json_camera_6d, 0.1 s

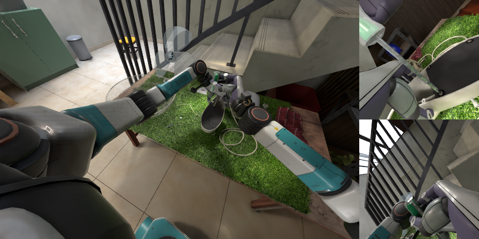R 147 -165 488, -76 -43 49, 60 -76 26, 16, tips 16 30 122, 21 61 123, 4 60 123, -12 58 118, -27 59 108. L 211 -88 657, 24 55 80, -89 -21 41, 71, tips 15 -6 122, 21 -96 121, 4 -88 123, -12 -86 119, -28 -88 105. Camera 544, 0 -64 -77
{"right": {"position": [0.147, -0.165, 0.488], "rotation": [-0.261, -0.495, -0.829, 0.600, -0.756, 0.263], "gripper": 0.016, "thumb": [0.016, 0.030, 0.122], "index": [0.021, 0.061, 0.123], "middle": [0.004, 0.060, 0.123], "ring": [-0.012, 0.058, 0.118], "little": [-0.027, 0.059, 0.108]}, "left": {"position": [0.211, -0.088, 0.657], "rotation": [-0.392, 0.808, -0.441, -0.889, -0.208, 0.408], "gripper": 0.071, "thumb": [0.015, -0.006, 0.122], "index": [0.021, -0.096, 0.121], "middle": [0.004, -0.088, 0.123], "ring": [-0.012, -0.086, 0.119], "little": [-0.028, -0.088, 0.105]}}

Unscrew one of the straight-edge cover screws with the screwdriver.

{"right": {"position": [0.149, -0.162, 0.492], "rotation": [-0.257, -0.466, -0.846, 0.405, -0.847, 0.344], "gripper": 0.001, "thumb": [0.016, 0.057, 0.111], "index": [0.021, 0.045, 0.117], "middle": [0.004, 0.057, 0.121], "ring": [-0.013, 0.055, 0.117], "little": [-0.027, 0.059, 0.108]}, "left": {"position": [0.212, -0.088, 0.658], "rotation": [-0.390, 0.808, -0.442, -0.890, -0.207, 0.407], "gripper": 0.056, "thumb": [0.017, -0.021, 0.121], "index": [0.021, -0.091, 0.122], "middle": [0.004, -0.082, 0.123], "ring": [-0.012, -0.085, 0.120], "little": [-0.028, -0.088, 0.105]}}
